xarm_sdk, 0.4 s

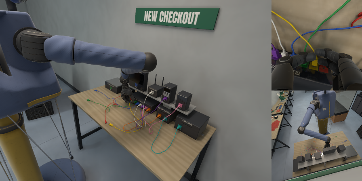R 761 -216 36, 25 -12 -96, -7 99 -14, 0, tips 0 -13 158, 15 3 160, -15 13 161. Base. Camera -145 -1050 787, 68 58 -45, 67 -74 6
arm.set_servo_cartesian([760.9, -215.6, 36.0, -171.9, 13.7, -174.1])
arm.set_gripper_position(0)
arm.move_thumb(0.0, -12.9, 158.4)
arm.move_index(15.2, 2.9, 160.0)
arm.move_middle(-15.2, 13.4, 161.1)
base.move(0.0, 0.0, 0.0)

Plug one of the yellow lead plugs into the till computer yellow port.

arm.set_servo_cartesian([759.1, -215.0, 36.3, -171.9, 13.7, -174.2])
arm.move_thumb(0.0, -7.9, 156.5)
arm.move_index(15.2, -0.1, 158.0)
arm.move_middle(-15.2, 6.4, 158.1)
base.move(0.2, 0.0, 0.0)
